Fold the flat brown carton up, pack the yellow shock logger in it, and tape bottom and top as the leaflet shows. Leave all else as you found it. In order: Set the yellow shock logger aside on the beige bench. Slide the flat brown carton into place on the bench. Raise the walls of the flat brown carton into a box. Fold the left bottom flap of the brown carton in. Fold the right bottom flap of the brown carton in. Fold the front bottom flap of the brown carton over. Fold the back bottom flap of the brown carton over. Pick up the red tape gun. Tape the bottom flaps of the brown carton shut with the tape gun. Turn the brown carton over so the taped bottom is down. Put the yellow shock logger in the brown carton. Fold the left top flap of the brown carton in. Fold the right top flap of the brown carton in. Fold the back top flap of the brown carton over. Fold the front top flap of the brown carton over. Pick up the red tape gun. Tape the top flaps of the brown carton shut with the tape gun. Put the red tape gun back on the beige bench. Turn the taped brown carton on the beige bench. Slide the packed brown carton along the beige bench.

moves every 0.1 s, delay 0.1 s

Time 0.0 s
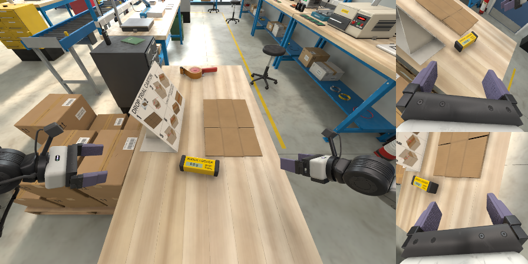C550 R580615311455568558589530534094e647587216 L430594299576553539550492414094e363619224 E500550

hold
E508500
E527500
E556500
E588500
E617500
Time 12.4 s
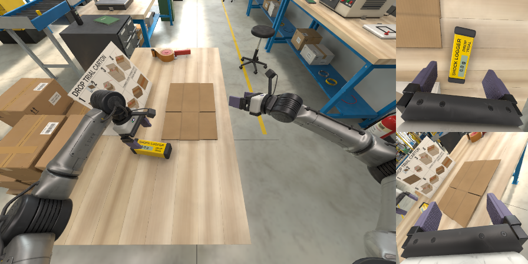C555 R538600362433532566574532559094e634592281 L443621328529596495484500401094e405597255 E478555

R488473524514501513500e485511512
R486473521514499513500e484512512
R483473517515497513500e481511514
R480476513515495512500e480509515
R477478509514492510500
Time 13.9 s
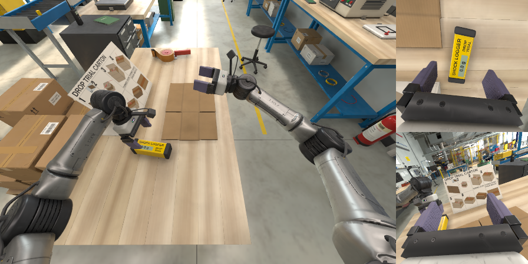C555 R495585371402494519518508598094e599602304 L443621328528596495484500401094e405597255 E478555

R476531499497492478500e473495511
R480532501496494476500e474494510
R484531503495497475500e474494509
R488531506495500475500e475492508
R493529508496502476500e477492507
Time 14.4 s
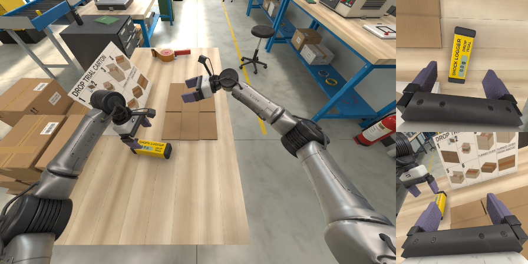C555 R484600371405532506510510599094e584600310 L443621328529596495484500401094e405597255 E478555

R497526509496504476500e478492506
R500524509496506477500e479492506
R502519510497508478500e480491505
R504516510497509480500e481492504
R506512510498509482500e483493503
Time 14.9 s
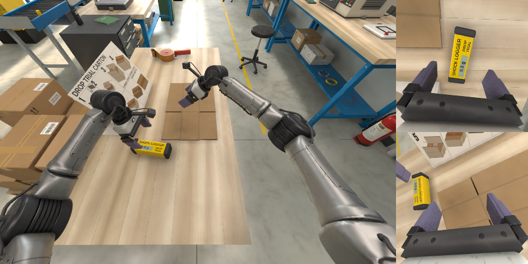C555 R483614376428569509523511597094e572596313 L443621328529596495484500401094e405597255 E478555

R507510510499508484500e485492503
R507507508500508486500e487495502
R507505507500508488500e489495502
R505503506500507490500e490495501
R505502505500506492500e492496501
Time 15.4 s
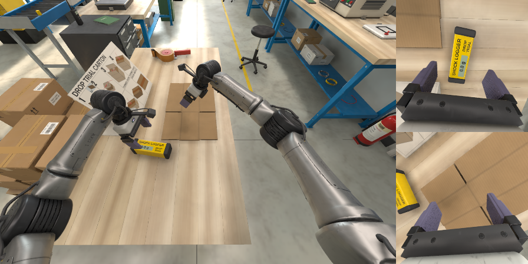C555 R487619381455587517541504591094e564592315 L443621328529596495484500401094e405597255 E478555

R504502503500504494500e494498501
R503501502500502496500
R501500501500501498500
hold
hold
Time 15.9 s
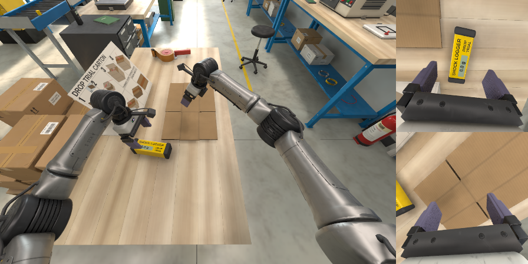C555 R488620382463591519546500589094e561591315 L443621328529596495484500401094e405597255 E478555

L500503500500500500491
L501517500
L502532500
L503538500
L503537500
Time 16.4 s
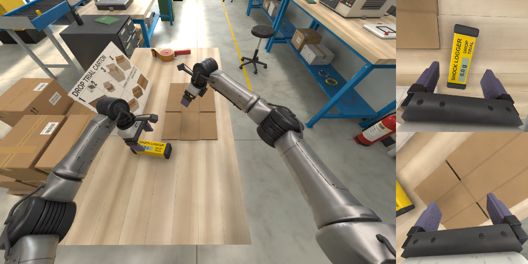C555 R488620382463591519547500589094e561591315 L443630328529596495484500401085e405600254 E478555

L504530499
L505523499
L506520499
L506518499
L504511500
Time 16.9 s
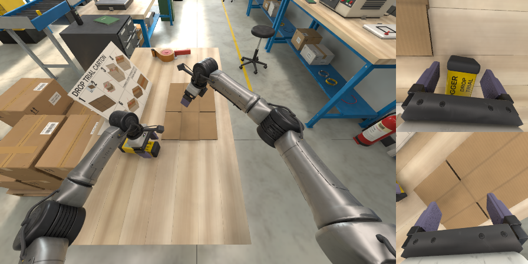C555 R488620382463591519547500589094e561591315 L446645327529596495484500401085e408607252 E478555

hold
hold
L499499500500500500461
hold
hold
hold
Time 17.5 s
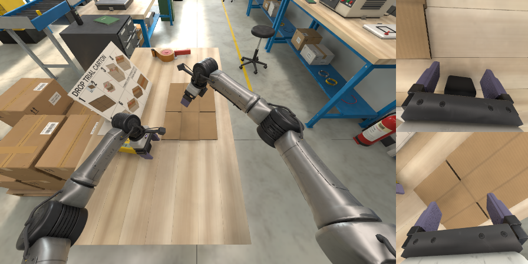C555 R488620382463591519547500589094e561591315 L447647327529596495483500401085e408608252 E478555

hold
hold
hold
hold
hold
